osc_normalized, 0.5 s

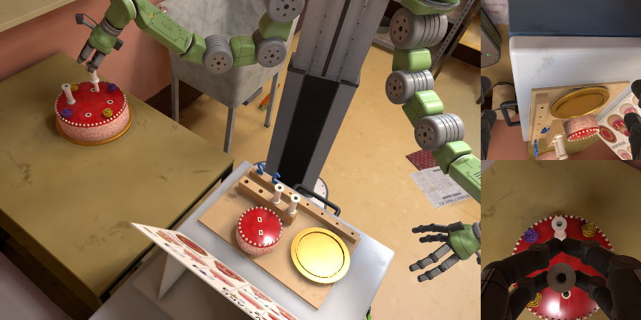R 321 -733 250, 19 -57 -80, -95 -30 -1, 0, tips 18 -5 146, 18 8 146, -18 16 146, -18 -16 147. L 577 344 115, 10 -58 -81, 95 -19 25, 126, tips 19 74 146, 18 -74 146, -18 -74 146, -18 74 146. Base. Camera 1152 -87 990, -63 -9 -77, -26 96 10

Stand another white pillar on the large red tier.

[-0.280, -0.312, -0.176, -0.004, -0.006, -0.180, 1.00, 0.000, 0.000, 0.000, 0.000, 0.000, 0.000, 0.000, 0.000, 0.000, 0.000, 0.000, 0.000, -0.001, -0.004, 0.002, 0.000, 0.000, 0.000, -1.00, 0.000, 0.000, 0.000, 0.000, 0.000, 0.000, 0.000, 0.000, 0.000, 0.000, 0.000, 0.000, 0.000, 0.000, 0.000]
